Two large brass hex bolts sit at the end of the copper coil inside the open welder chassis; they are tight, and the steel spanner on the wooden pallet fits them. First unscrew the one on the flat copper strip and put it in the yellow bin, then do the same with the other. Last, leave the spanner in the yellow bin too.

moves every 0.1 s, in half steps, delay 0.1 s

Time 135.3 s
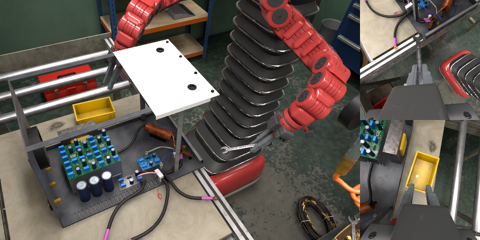C545 R441681470460589480443493582026e484620530 L566684403452587503500496600009e615623448

R590574544505504497500 L458546528501506489500
R596570533503506495500 L455540535499504496500
R600562519500508494500 L455536543498504501500
R605558507498510494500 L456530553499504504500
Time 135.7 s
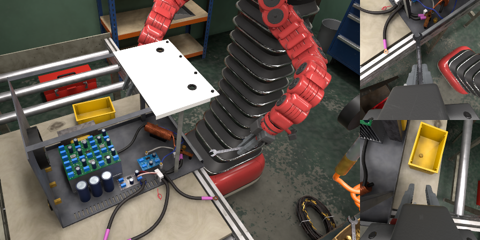C545 R457695477460590483445491583026e492629537 L558693408457590506503495600009e608627448

R609552498497510495500 L459524556500504506500
R612542487492508494500e559534495 L458518561500504508500
R610536485490506494500e557532497 L459518565500504508500
R590534487491506496500e547526498 L460514567502504508500
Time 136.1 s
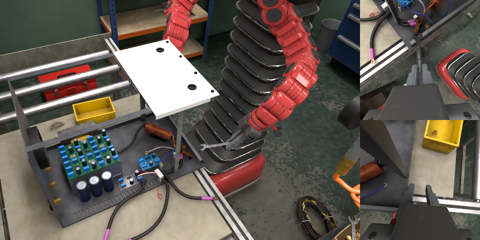C545 R476704476462591483450495586026e503637537 L550698418455589507506496600009e606631455

R563536487491504498500 L462514566502504508500
R527538487 L464512566502504508500
R505540488 L465510563500504508500
R490538492499500498500 L468508560500504508500
